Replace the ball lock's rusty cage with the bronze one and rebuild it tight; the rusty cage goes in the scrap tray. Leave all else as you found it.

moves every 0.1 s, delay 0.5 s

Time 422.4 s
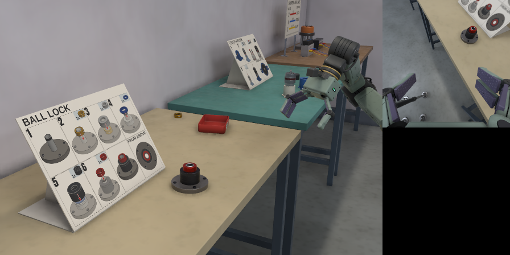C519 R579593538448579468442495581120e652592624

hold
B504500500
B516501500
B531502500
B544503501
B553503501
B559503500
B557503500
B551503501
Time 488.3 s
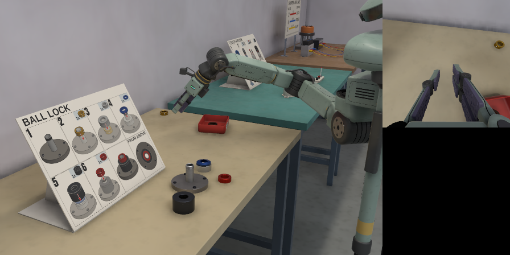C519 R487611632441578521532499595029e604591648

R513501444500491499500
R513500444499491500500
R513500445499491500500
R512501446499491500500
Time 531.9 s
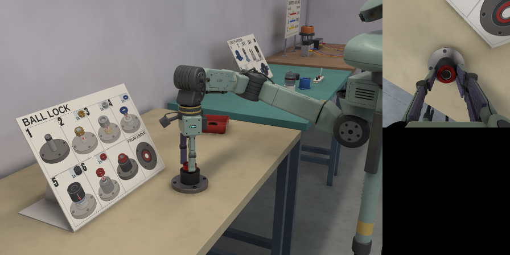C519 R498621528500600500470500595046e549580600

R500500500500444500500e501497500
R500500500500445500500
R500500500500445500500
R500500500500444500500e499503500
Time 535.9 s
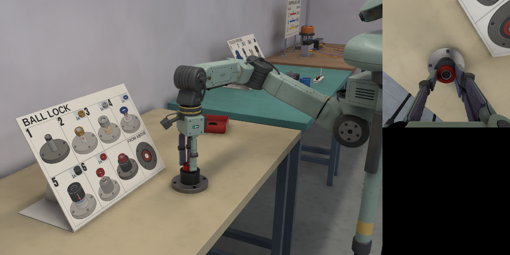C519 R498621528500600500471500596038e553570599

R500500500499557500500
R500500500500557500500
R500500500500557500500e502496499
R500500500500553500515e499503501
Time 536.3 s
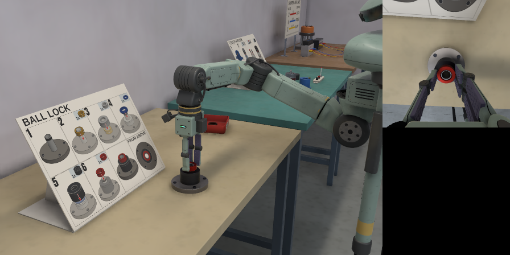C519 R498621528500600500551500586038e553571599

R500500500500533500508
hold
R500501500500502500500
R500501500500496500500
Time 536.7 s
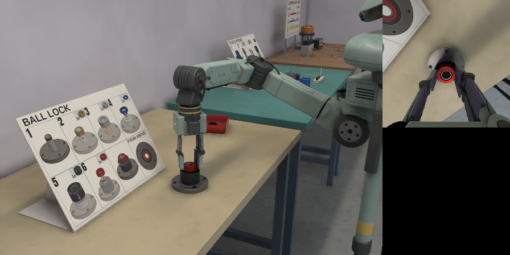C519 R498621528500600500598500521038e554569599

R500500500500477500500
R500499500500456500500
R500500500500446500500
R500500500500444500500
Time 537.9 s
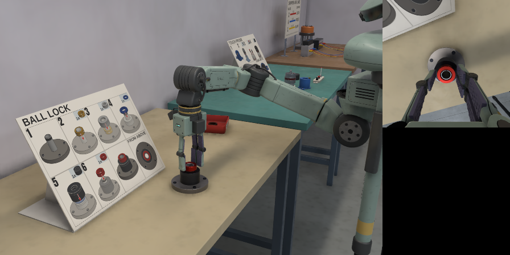C519 R498621528500600500566500575046e550577600

R500500500500444500500
R500500500500445500500e501496500
R500501500500445500500
R500500500500445500500
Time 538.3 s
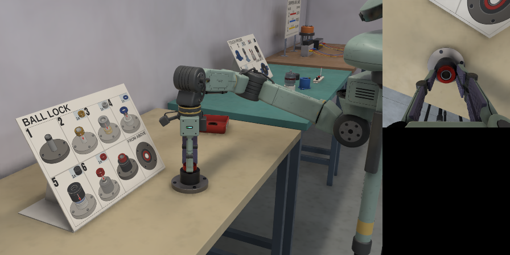C519 R498621528500600500490500600046e549581600

R500500500500445500500e499503500
R500500500500444500500e502494500
R500500500500445500500
R500500500500445500500
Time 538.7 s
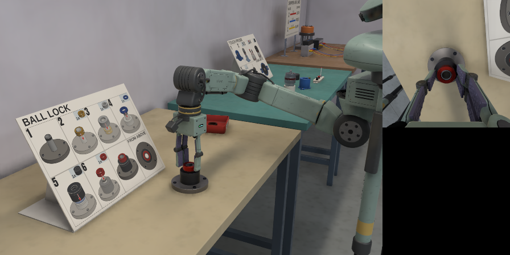C519 R498621528500600500420500560046e549580600

R500500500500444500500e500500500
R500500500500444500500e502494500
R500499500500443500500
R500500500500445500500
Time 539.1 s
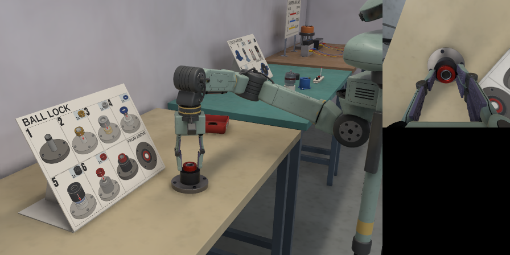C519 R498621528500600500402500482046e549580600

R500501500500445500500e501497500
R500500500500444500500
R500499500500443500500
R500500500500448500484
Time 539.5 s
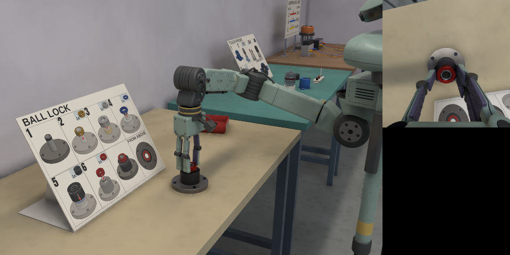C519 R498621528500600500446500416046e549580600

R500501500500466500500
R500500500500486500500
R500500500500496500500
hold
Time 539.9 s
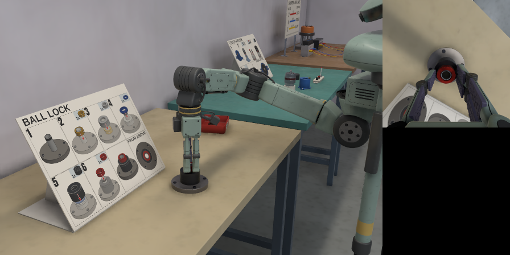C519 R498621528500600500525500403046e549580600

hold
hold
hold
R500500500500523500500
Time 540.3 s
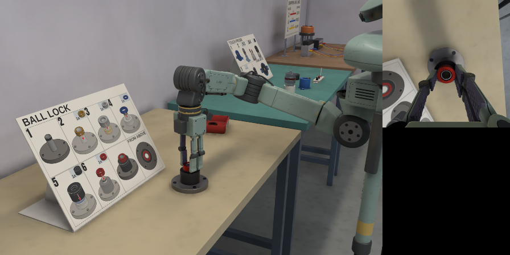C519 R498621528500600500570500429039e549583600

R500500500500546500500
R500500500500557500500
R500500500500556500500
R500500500500556500500
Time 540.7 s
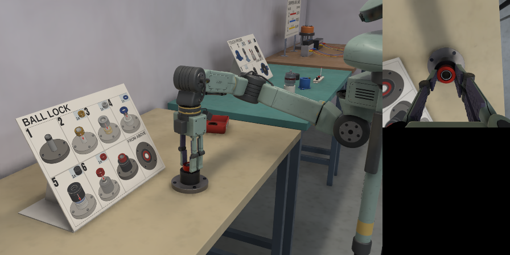C519 R498621528500600500571500429038e549583600

R500500500500556500500e505484499
R500500500500555500500
R500500500500556500500
R500500500500556500500
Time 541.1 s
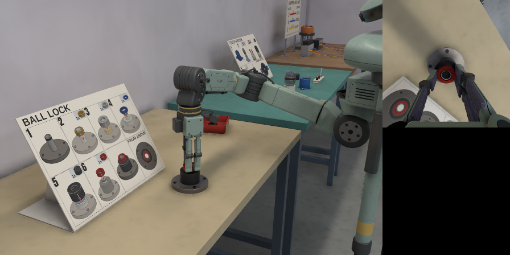C519 R498621528500600500524500403038e549581600

R500500500500555500500
R500500500500556500500e500498499
R500500500500557500500
R500500500500556500500e500498499
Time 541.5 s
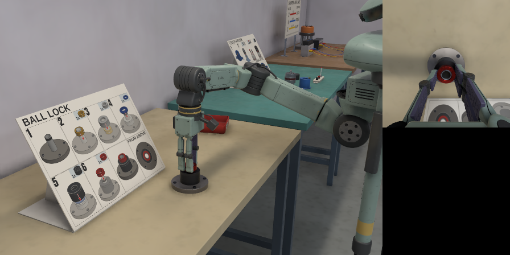C519 R498621528500600500445500417038e552575600

R500500500500556500500e498504500
R500500500500557500500
R500500500500556500500e500500499
R500500500500556500500e499502500
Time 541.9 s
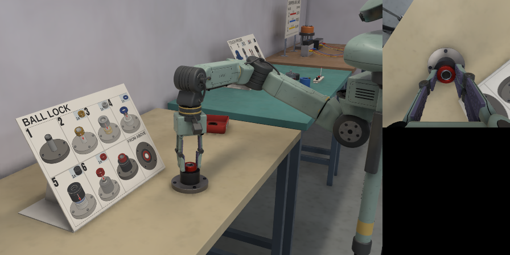C519 R498621528500600500401500484038e553571599

R500500500500557500500
R500500500500555500500e500501500
R500500500500555500500
R500500500500556500500e501498500
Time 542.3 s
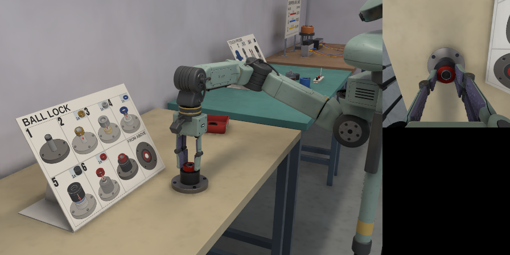C519 R498621528500600500421500562038e553571599

R500500500500557500500e499503501
R500500500500557500500
R500500500500557500500e499503501
R500500500500557500500e499502501
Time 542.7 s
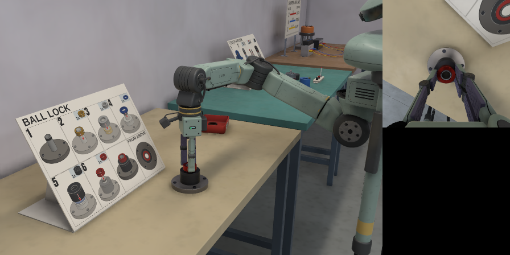C519 R498622528500600500492500600038e553571599

R500500500500556500500
R500500500500557500500
R500500500500552500515
R500500500500533500508
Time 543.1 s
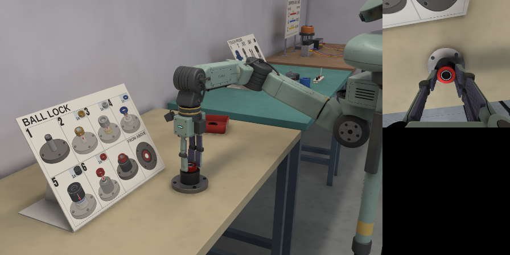C519 R498622528500600500567500574038e553570599

R500500500500512500500
hold
R500500500500496501500
R500500500500478500500
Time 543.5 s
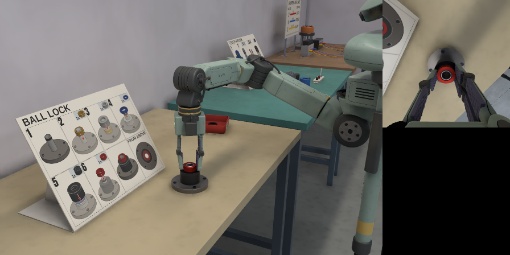C519 R498622528500600500600500499038e554568599

R500500500500459500500e495514503
R500500500500450500500
R500500500500447500500
R500500500500447500500
